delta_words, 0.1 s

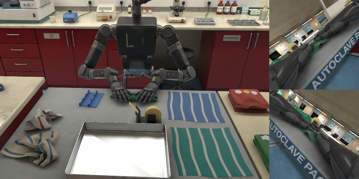R -69 765 1142, 21 87 -46, 30 -50 -81, 30, tips 56 104 75, 27 143 97, 4 153 102, -18 145 97, -40 123 84. L 52 765 1134, -25 87 -43, 39 50 78, 29, tips 56 -103 75, 27 -143 97, 5 -153 102, -17 -142 101, -40 -121 88. Base. Camera 1520, 0 51 86, 100 0 0

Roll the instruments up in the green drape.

R down 2 near 6 tipaway 0 open 1t499500501i500500500m500500500r500500500l500499501 L right 1 down 3 near 6 tipaway 0 open 1t500501502i500500500m500500500r499497496l500499498 B500500500
